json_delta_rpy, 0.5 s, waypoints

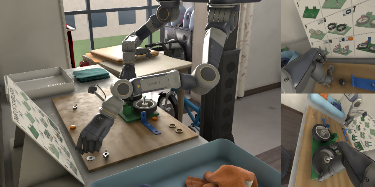R 382 -64 65, 0 -1 -100, 50 87 0, 96, tips 15 -13 123, 21 109 123, 4 107 125, -12 102 122, -28 101 104. L 704 297 45, 12 -19 -97, -87 -50 -1, 19, tips 16 -22 106, 17 -70 107, 6 -43 73, -10 -40 66, -21 -39 59. Base. Camera 876 1076 555, -40 -84 -37, -90 44 -3

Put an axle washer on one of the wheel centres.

{"right": {"position": {"x": -0.2, "y": 0.1, "z": -7.7}, "grip": 0.94, "thumb": {"thumb_x": -0.5, "thumb_y": 30.5, "thumb_z": 5.2}, "index": {"index_x": -3.0, "index_y": -19.0, "index_z": 5.0}, "middle": {"middle_x": 2.0, "middle_y": -7.0, "middle_z": 1.0}, "ring": {"ring_x": 0.7, "ring_y": -4.9, "ring_z": 0.7}, "little": {"little_x": 0.1, "little_y": 0.2, "little_z": -0.1}}, "left": {"position": {"x": 0.4, "y": -0.1, "z": -3.0}, "rotation": {"roll": 0.2, "pitch": 0.5, "yaw": 0.0}, "thumb": {"thumb_x": 1.0, "thumb_y": -0.4, "thumb_z": 0.1}, "index": {"index_x": 0.0, "index_y": -1.0, "index_z": 1.0}, "middle": {"middle_x": 0.0, "middle_y": 0.0, "middle_z": 0.3}, "ring": {"ring_x": 0.0, "ring_y": 0.0, "ring_z": 0.1}, "little": {"little_x": 0.0, "little_y": 0.0, "little_z": 1.0}}}
